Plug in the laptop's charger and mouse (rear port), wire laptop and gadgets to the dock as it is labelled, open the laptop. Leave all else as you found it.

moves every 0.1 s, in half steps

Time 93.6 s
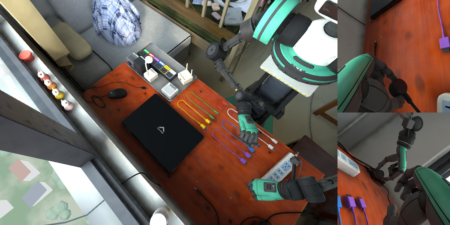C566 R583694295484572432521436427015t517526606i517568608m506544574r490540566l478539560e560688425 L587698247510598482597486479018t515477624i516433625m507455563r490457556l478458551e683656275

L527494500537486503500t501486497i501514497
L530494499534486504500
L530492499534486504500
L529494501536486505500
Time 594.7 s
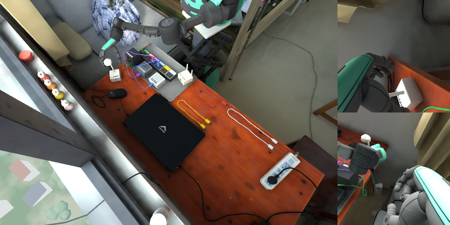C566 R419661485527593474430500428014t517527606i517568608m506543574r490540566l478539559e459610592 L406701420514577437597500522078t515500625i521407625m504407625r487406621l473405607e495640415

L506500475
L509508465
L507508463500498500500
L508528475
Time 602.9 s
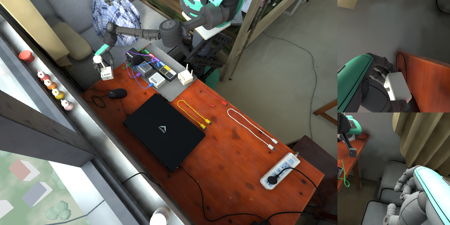C566 R411666502523593472419502442014t517527606i517568608m506543574r490540566l478539559e466639599 L402696404515577437597500523055t516486624i522416625m504416625r488420622l473422609e496639410

R507524498495502494500e501558490
R509520484495500494500e495554484
R513516473495496494500e488552477
R516510463495492496500e484548472
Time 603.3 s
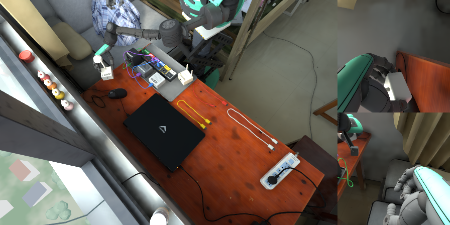C566 R413670499527591468419504442014t517527606i517568608m506543574r490540566l478539559e465651596 L402696404515576437597500523055t516486624i522416625m504416625r488420622l473422609e496639410

R520508456494490498500e480546469
R522504450496488499500e477540466
R525502447496488499500e474536463
R523496446497486501500e474528463
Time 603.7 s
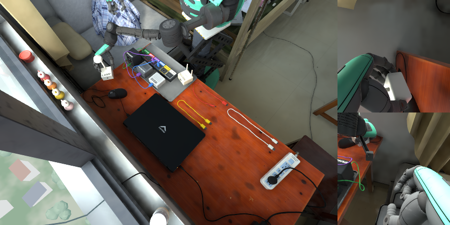C566 R417671490531590468423503436014t517527606i517568608m506543574r490540566l478539559e460660589 L402696404515576437597500523055t516486624i522416625m504416625r488420622l473422609e496639410

R524496451499486502500e474524463
R522492455499488504500
R523494461499488504500
R519492466499490504500
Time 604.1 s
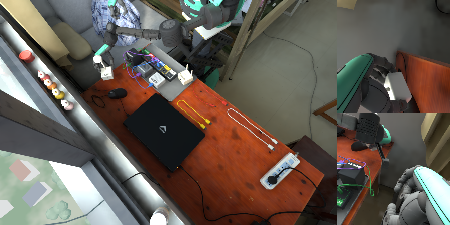C566 R423671479532590471431501428014t517527606i517568608m506543574r490540566l478539559e455664581 L402696404515576437597500523055t516486624i522416625m504416625r488420622l473422609e496639410

R514494475499494502500
R511496485499496502500
R506498494
R503498499
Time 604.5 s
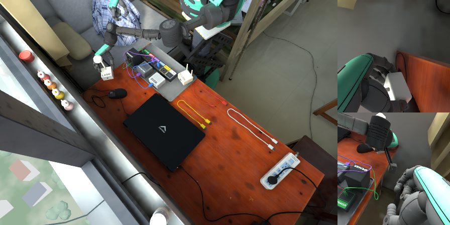C566 R425670475532591472433500425014t517527606i517568608m506543574r490540566l478539559e453665578 L402696404515577437597500523055t516486624i522416625m504416625r488420622l473422609e496639410

R500498500500500500500
hold
hold
R506504495t500501500i500499500 L500470500
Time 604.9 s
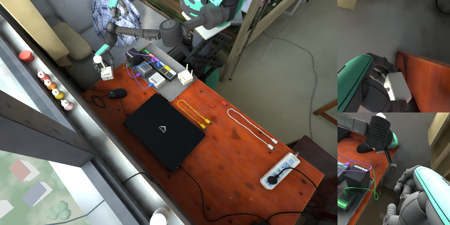C566 R425670475532591472433500425014t517527606i517568608m506543574r490540566l478539559e453665578 L402696404515577437597500523055t516486624i522416625m504416625r488420622l473422609e496639410

R510510488499498497500 L502442501501498503500
R511512485 L506428500510490507500
R511514485499498497500 L513436500520484510500
R512516483499496497500 L515452498526478512500
